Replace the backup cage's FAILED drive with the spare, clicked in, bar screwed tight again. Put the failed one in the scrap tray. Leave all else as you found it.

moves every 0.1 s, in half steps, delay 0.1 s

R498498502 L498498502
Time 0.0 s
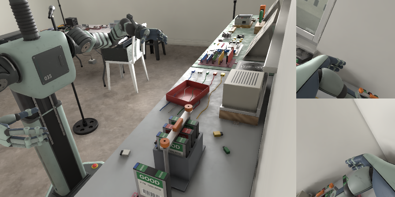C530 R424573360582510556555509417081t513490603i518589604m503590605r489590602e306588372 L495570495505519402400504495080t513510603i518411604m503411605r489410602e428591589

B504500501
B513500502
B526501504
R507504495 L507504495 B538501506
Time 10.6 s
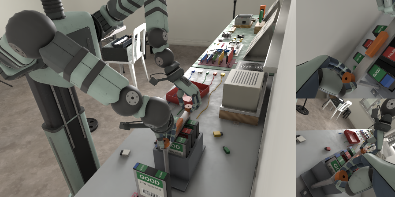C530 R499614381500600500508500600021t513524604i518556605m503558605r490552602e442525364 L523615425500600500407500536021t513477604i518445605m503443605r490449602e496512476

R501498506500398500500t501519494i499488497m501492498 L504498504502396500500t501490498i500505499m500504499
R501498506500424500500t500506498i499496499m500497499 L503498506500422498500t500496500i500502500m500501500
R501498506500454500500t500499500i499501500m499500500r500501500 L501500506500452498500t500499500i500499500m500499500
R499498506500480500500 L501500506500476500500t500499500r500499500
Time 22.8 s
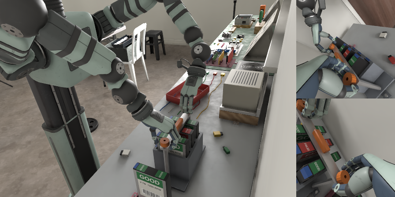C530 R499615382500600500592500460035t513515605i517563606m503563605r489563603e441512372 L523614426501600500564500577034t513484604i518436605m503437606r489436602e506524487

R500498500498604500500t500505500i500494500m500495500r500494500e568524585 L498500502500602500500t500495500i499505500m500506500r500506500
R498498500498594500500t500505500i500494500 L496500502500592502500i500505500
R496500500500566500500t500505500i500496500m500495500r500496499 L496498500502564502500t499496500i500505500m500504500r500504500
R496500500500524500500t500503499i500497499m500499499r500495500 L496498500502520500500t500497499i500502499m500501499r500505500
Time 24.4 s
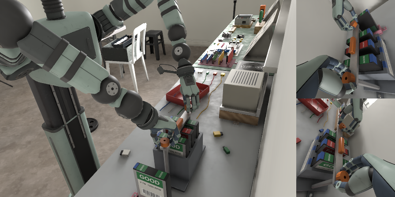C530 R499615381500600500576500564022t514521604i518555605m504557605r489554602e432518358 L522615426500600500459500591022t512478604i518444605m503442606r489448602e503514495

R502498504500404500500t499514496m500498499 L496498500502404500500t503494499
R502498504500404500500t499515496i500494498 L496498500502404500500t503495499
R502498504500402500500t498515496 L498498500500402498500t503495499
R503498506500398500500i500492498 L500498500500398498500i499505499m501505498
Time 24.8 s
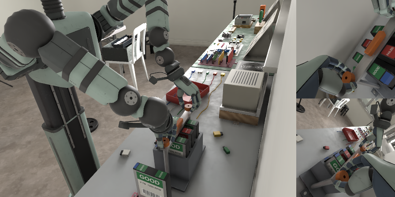C530 R499615381500600500514500599022t515522604i518556605m503557605r489554602e443526365 L523614426500600500409499541023t513477604i518442605m503442606r489448602e496512475

R503498508500402500500t498509498i500495499 L498498500500402500500t501496499i500503499m500503499e468536413
R501498508500428500500t500502500i500498500m500499500 L498498500500426500500t500499500i500501500m500501500
R501498510500466500500t500499500i499500500m500499500 L496498500500464498500t499500500i500499500m500499500
R501498510500518500500t500499500i499500500m500501500r500501500 L496498502500518498500m500499500r500499500
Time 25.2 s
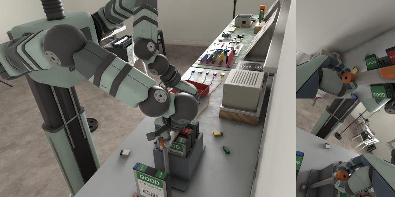C530 R499614381500600500457500590023t515522604i518557605m503558605r489554602e450532371 L523614425500600500401499484023t513478604i518442605m503442606r489448602e491517464

R499500508498562502500t499499500i499501500r500502500 L496498502500562500500t500501500i500499500m500499500r500498500
R499498508498590502500t499499500m500502500 L494498505500588502500i500499500m500499500
R499498508498600500500t499497500i500504500m500504500r500505500 L494498505500600502500t500504500i500496500m500496500r500495500
R499498506498600500500t500497500e445464458 L496498504498600500500t500506500i500494500m500495500r500493500
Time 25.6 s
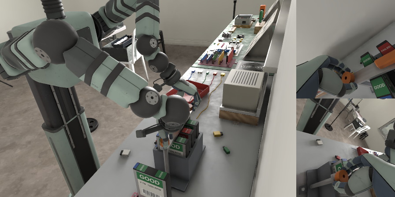C530 R499614381500600500503500600028t515518605i517558606m503559605r489556602e442524364 L522614425500600501405499531026t512479604i518440605m503440606r489446602e497512477

R498498504500596502500t500498499m500502500 L496498504498596500500t500505500i500496500m501496499r500490500
R498498502500598500500 L496498502498598500500i500499500m501499499r500493500e539524594
R500498502498602500500i500501500r500501500 L498498502498602500500
R500498502498604500500t499500500m500501500r500504500 L500498504498606500500m500501500
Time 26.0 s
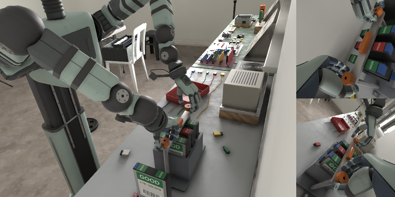C530 R499614382500600500564500577033t515516604i517562606m503562605r489559602e433519359 L522614426500600501443499582036t512484604i518436605m503435605r489438603e503513493

R500498500498606500500i500501500 L500498502498610500500
R500498498498604500500t498500501 L500500502498606500500
R502500500498598500500 L500500502500598500500
R502500500498594500500 L498500502500594500500
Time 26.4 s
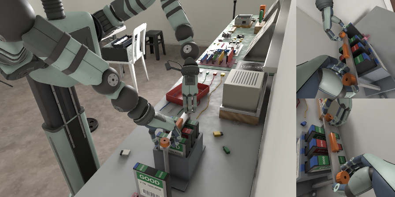C530 R499614382499600500600501498035t513516604i517563606m503563605r489563603e434511365 L522614426500600500529500596035t512485604i518437605m503436605r489436602e506520495

R500498500498594500500 L498500504500594500500
R498498500498596500500t500503500i500497500m500498501r500497500e564508581 L498500504500596500500t500497500i500503500m500502500r500503500
R500498500498602500500t500506500i500494500m500496501r500494500 L496500502500602502500t500495500i500505500m500505500r500506500
R500498498498598500500i500494500m500496500 L496500502500596502500i500505500m500505500
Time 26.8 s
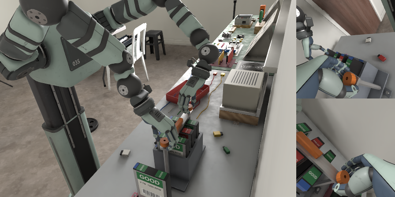C530 R499614382499600500580501440034t513516605i517562606m503562605r489563603e444511378 L523614426501600500580500560035t512484604i518437605m503437605r489437603e506526485

R498500500498574500500t500505500m500495500r500495500 L498498500500570500500t500495500i500505500m500505500r500505500
R496500502500544500500t500506499i500496499m500498499r500495500 L498498500500540500500t500498500i500501500m500500499r500504500
R494498501500518500500t501513496i500492497m500496498 L494498501502516500500t501487497i500506498m500502499
Rt501516495i500491497m500495498 Lt502477492i499513496m500505498
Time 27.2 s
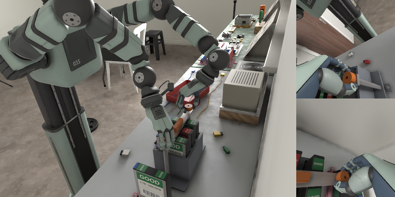C530 R500614382500600500535500406023t513522605i518557606m503559606r489555603e452516390 L523615427499600500600501508025t513480605i518442606m503442605r489444603e504534473

Ri499490497 Lt502478493i499511497
Rt501515495i499489497m500494498 L494496501t502478492i499511497
R494498501500490500500t501518494i499488497m500493498 L494496501500490500500t502476491i500513496m500505498
R494498501500462500500t501517494 L492496501500462498500t502478492i500512496
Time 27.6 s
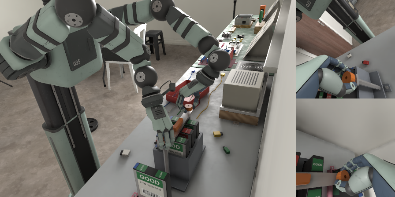C530 R500614382500600500536500407021t513524604i518557605m503559605r489554603e452515390 L523615427500600500600500508021t513477604i517444605m503443604r489445602e504534473

R494498499502434500500t501518494i499486496m501492498r500498500 L492496501500434498500t502481493i500511496
R494498499502416498500t500516495i499488497 L492496501500414500500t502483494i499509497m501504499
R494500501502404498500t500515495i499489497m501493498 L492496499500404500500t502485495i499508498m501503499
R494500501502402500500t499513496i500491497m500494498 L492496499500402500500t502486496i499507498e508466574
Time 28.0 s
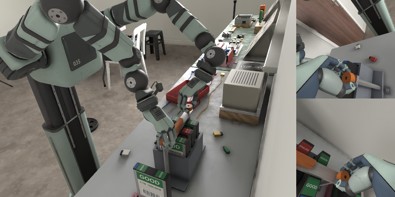C530 R500614382500600500577500437020t514524604i517556605m503558605r489552603e443510377 L523615427500600500582500557021t512477604i518444604m503442604r489445602e506525485

R496498498502404500500t499509497i500493498m500496499 L492496497500402500500m500503499e506472570
R496498500502400498500t499508498i500494499 L494496497500400500500t503486496
R498498500502398498500t499508498e454532433 L494494497500398500500
R500498500502394498500t499510498 L494494497500394500500t504484495
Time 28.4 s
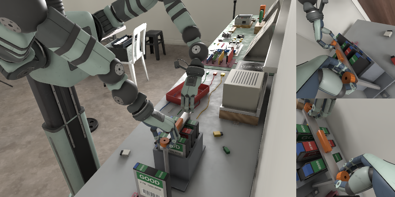C530 R499614382499600500600501505021t513523604i518555605m503558605r489552602e431513361 L523615427500600500522500598022t512478604i517444605m503442604r489445602e506519498

R500498500504392498500t499509498i500496499m501498499 L496496498500392502500t504482495i500509498m500504499
R500498500504394498500i500497499 L496496498500396500500t504481494m500505499
R502498500502400498500t499509498i500499499m501499500 L496496498500400500500t504478493i500513497m501508498r500502500
R502498500502404498500t499508498 L496496498500402500500t504480493i499514496r500503500
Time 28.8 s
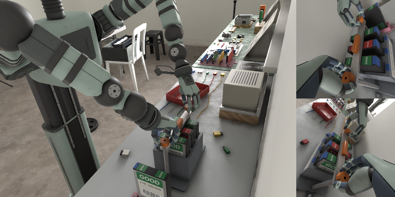C530 R499614382499600500566500575022t513521605i518554605m504557605r489552602e434519359 L522614426500600501446499584021t512476604i518443605m503441605r489445602e502513492

R502498502502404498500t498509498 L498496498500404500500t504482494i499513496e467494403
R502498502502404498500t498512497i499496499 L498498498502404498500t504485496i499511497
R502498504500400498500t498514496i499495499m500498499 L500498500502398498500t504486496i499510497m500508498
R503498506500398498500t498511497i499496499 L500496500500398498500t502490497i499507498m500505498
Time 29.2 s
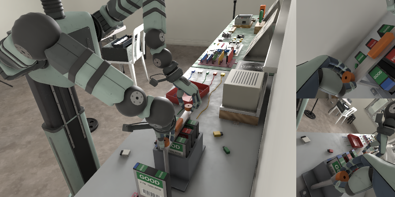C530 R498614381500600500498500600022t514522604i518556605m504557605r489552602e445527366 L523614426500600501404500527021t512477604i518443605m503442605r489448602e494514471

R505500506500422500500t499503500i500498500m500499500 L498496502500422498500t500496499i500502500m500501500
R503498508500458500500t500498500i501500500m500500501 L498496502500456500500t499500500i501500500m500499500r500499500
R501498510500510500500m500501500r500501500 L496498502500508500500i500499500
R501500508500554500500t498498500i500500499r500502500 L496498504498552500500t500501500m500499500r500498500e521486540
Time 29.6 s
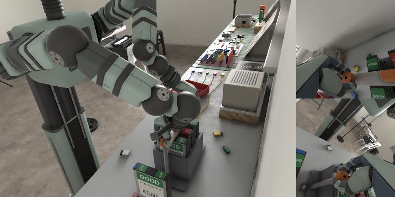C530 R499614381500600500454500589024t516520605i518557605m504557606r489552602e450532371 L523614425500600500402500481024t512478604i518442605m503440605r489448602e491517464

R501498506498584500500t498499500i500501500m500502500 L496498504498582500500i500499500r500498500
R499498506498598500500t499498500i500504500m500504500r500504500 L496498504498598500500t500503500i500497500m501497500r500496500
R496498504498598500500t499496500i500506500m500505500r500506500 L494498505498598500500t500506500i500495500m501495500r500493500
R498498504500596500500i499505500r500509500e445468462 L496496504498596500500r500491500
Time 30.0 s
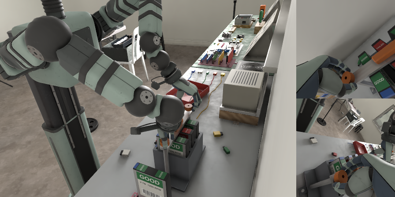C530 R499614382500600500507500600029t513517605i519558605m504559605r489554603e443525365 L522614425500600500406500535026t512479604i518440605m503439605r489445602e497513476

R500498504500598500500t499498500r500508500 L498496504498596500500t501504500i500498500m500498500
R500498500498600500500t499500500 L498498502498600500500e531526579
R500498500498602500500 L500500502498604500500m500502500
R500498500498604500500 L500500504498608500500
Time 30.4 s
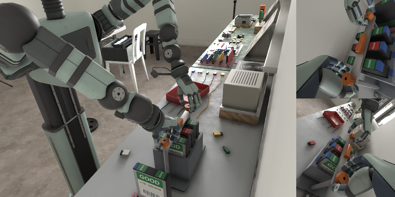C530 R499614382499600500580500559036t513515605i518562605m504563605r489563603e430516358 L522614426500600500464500593035t512484604i518436605m504435605r489437603e505516499

R500498500498604500500 L500500504500606500500m500501500
R500498500498600500500e531482541 L500498502500600500500
R500500500498596498500 L498500502498596500500
R500500498498594498500 L498500504498594500500
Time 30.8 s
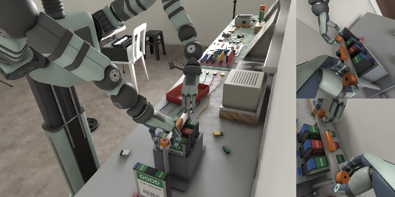C530 R499614382499600500599501486035t513515605i518562605m504563605r489564603e436511367 L522614426500600500540500591035t513484604i518436605m504437605r489436603e507521493

R500498500498594500500t500502500m500499500r500498500 L498500504500594500500t500499500i500502500m500501500r500502500
R500498500500602500500t500506500i500496500m499495500r500494500 L498500504500600500500t500496500i500505500m500505500r500506500
R500498498498604500500 L498498502500602500500i500505500
R498498500498582500500t500505500i500496500m500495500r500494500 L498498500502580500500t500496500i500505500m500505500r500506500
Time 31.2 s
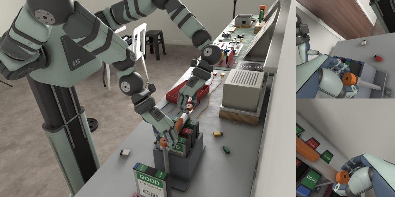C530 R500614382500600500564500423030t513518605i518561605m503561605r489561603e449513385 L523614427500600499592500539030t513483604i518439605m504439605r489440603e505530478

R496498502500548500500t500505500i500496500m500495500r500495500 L496498500502546500500t500496500i500505500m500505500r500504500
R496498500500498500500i500498500m500499500 L494498501500494500500t500497500i500502500m500501500
R496498500500450500500t501514496i500493498m500496498 L494496501500448500500t501482495i499510497m500505498r500504500
R494496503500420500500t503528488i499485495m501492496 L494494501500420500500t503467486i499518493m500508496
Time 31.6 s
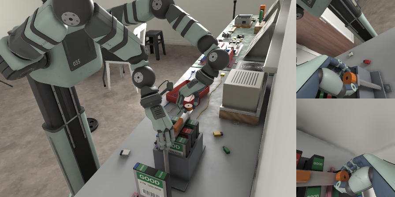C530 R500614382500600500549500413024t513522605i518558605m503559606r489555603e449513386 L523614426500600500597500523025t513481605i518443606m504443605r489445603e505530477

R496496500502408500500t503533484i499482494m501489496e446484418 L494494501500408500500t505463482i499521491m500511495
R498496500502404500500i499482494m501488496 L494492499500404500500t505466484i499519493m500510496e509464576
R498494498502404498500t502529486e439496424 L494492497502404500500i499520493m500513496r500502500e504470570
R500494498502402498500t502528487i500484494 L494490497500404500500t505470487i499519493m501512496
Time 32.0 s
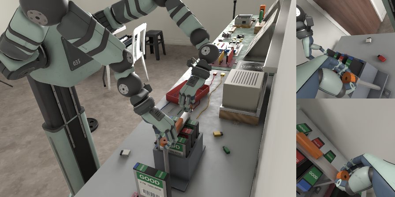C530 R499614382499600500593501464019t514526604i517556605m503559605r489554603e437510370 L523614427500600500560500580020t512477604i517444605m503443605r489448603e507522493

R500492500502400498500t501525489i500485495m501489496 L496490496500402500500t504473489i500517494m501510496
R502492500504396498500t500521491i500489496m501491497 L496490496500398500500t504479493i501513496m501508497
R504492500504392498500t500519492i499491497m500492497 L496490496500394498500t503484495i501510497m501506498
R502492502502394496500t500519493i499493498m500494498 L496492498500396500500t503487497i500508498
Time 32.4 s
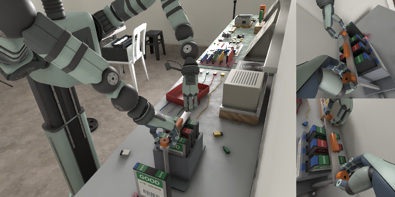C530 R499614382498600500596502529020t514524604i518555604m504558605r489554603e430513361 L522614426500600501497499600021t512477604i517444605m503443605r489449603e505517500

R502492502502398496500t500519493 L496492498500400500500t503489497i499507498m500505498e482478450
R504492502502402498500t500521493 L496492498502404500500t503490498m500507498e475482424
R504492504502402498500t499522492i499492497 L498494500502406498500
R505492506502404498500t498523491i499490497m501494498 L500494500502406498500t503487496i500511497m501509497
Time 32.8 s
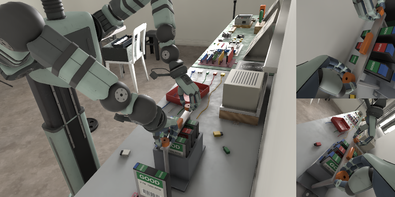C530 R498614381499600500540500592021t515523604i518555605m503557605r489554603e438521362 L522613426499600500423499563022t512477604i518443606m503442606r489449603e500512485

R505492506502400498500 L500494502502400498500t503485495i500512496
R505492507502394498500t498524491i499489497 L500494502500396498500
R505492507500412498500 L498492502500414498500i499511497
R503490510500442498500t497524490m500493497 L498492502500442500500
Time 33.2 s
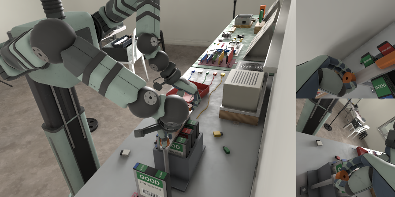C530 R499614381500600500475499597020t516524604i518556605m504557605r489554603e447529368 L523613425500600500400500503021t513477604i519444605m504442606r489449603e493514468

R503490512500470498500t496523491 L496492504500470500500t502485495m500509496
hold
R501490512 L496492502
Rt496521492 L496492502500498500500
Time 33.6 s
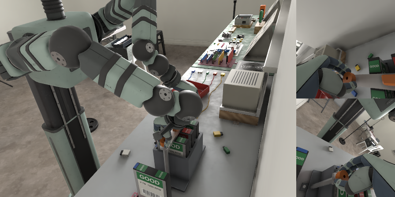C530 R499614380500600500450500587020t516524604i518556605m503558605r489554603e451533372 L523613425500600500403500476021t513476604i518443606m503442606r489449603e490517462

Lt502486496i499512496
Rt496519493i500490497m501494498 Lt501488497i499511497m500508497
R503492512500496498500t498509498i500495499m500497499 Lt501494499i499505499m500504499
Rt500501500i500501500m500501500 L496494504t500500499i500499500m500499500
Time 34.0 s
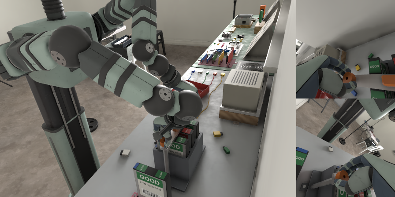C530 R499614380500600500450500587020t516524604i518556605m503557605r489554603e451533372 L523613425500600500403500475021t513477604i518443606m503442606r489449603e490517462

R501494512500520500500t500499500r500501500 L496496504500522500500t500501500r500499500
R501498510500554500500i499501500 L496498504500554500500
R499500506498582500500t498501499i499501500m500502500r500502500 L496502504500580500500t500501500i500500499m500499500r500498500e534480565
R499500506498600500500t499501499i500502500m500503500r500503500 L496502504500598502500t500502500i500498500m500498500r500497500
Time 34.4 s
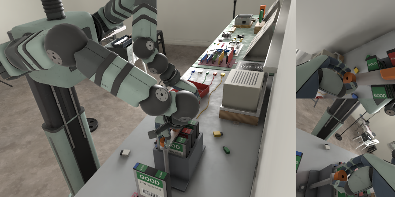C530 R499614381500600500474500597026t516519605i518558605m503558605r489555603e447528368 L523613425500600500400500502025t514478604i518441606m503440606r489448603e494514470

R499500506500604500500t499497499i500505500m500505500r500506500 L496502504498602502500t499506500i500494500m500494500r500493500
R496500504500598502500t499497500r500508500 L496500504498598500500m500495499r500491500
R496500504500596502500t499497500m500502500e452470471 L496500504498596500500i500497500m500498499r500491500
R498500502498600500500t498498500 L498500502498602500500
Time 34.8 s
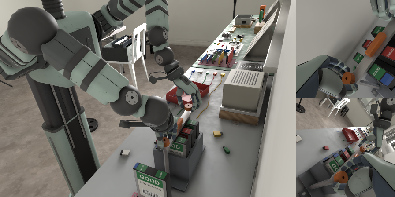C530 R499614382500600500548500588034t514516604i518562605m503563605r489562603e435519361 L522614426500600501428499570035t513483604i518436606m503435606r489441603e502513492

R500500500498604500500t499500500r500501500 L498500502498604500500i499501500
R502500500498606500500 L498500504498606500500
R500500498498606500500 L500502504498608500500
R500498500498600500500 L500502504500602500500m500501500
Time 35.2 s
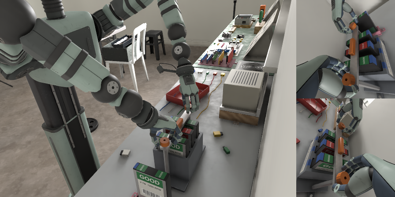C530 R499615382499600500596501527035t513515604i517563605m503563605r489564603e432512362 L522614426500600500500500600035t513484604i517437606m503436605r489437603e506518498

R500496500498596498500e541484558 L500500504500598500500
R500498500498596498500 L498500504500596500500
R500498498498594500500r500498500 L498500502500594500500i500502500r500502500
R500498498498598500500t500504500i500496500m500496500r500495500 L498498502500598500500t500496500i500505500m500504500r500505500
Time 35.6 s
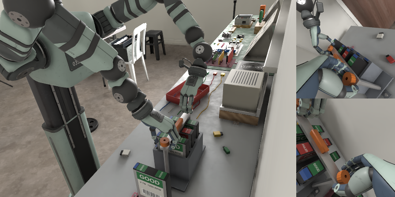C530 R499614382500600500590500456035t513515604i517563605m503563605r489564603e442509378 L523614426501600500568500573035t513484604i517437606m503437605r489437603e506525487

R500498500500606500500t500505500r500494500 L498498502500602502500i500506500m500505500r500506500
R498498500500588500500i500496500m500496500r500494500 L498500502500584502500t500496500i500506500m500505500r500506500
R496500500498556500500t500504500i500496500m500496500r500495500 L496498500500554500500t500496500i500505500m500505500r500505500
R496498500498508500500i500495500m500495500 L494496501502506498500i500502499m500504500
